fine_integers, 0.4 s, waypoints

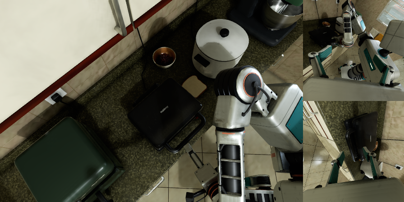R 409 -283 189, 29 -64 -71, 51 -53 68, 70. L 390 73 510, -38 -82 -43, -92 32 21, 144. Camera 506 -191 989, 8 -37 -93, -100 -4 -8
40896,-28250,18924,22312,7851,848,6988,39019,7315,51000,13099,-15996,5631,14400

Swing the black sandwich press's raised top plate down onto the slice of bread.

40825,-27941,19624,22293,7855,802,6991,39032,7284,50998,13109,-15996,5634,14400
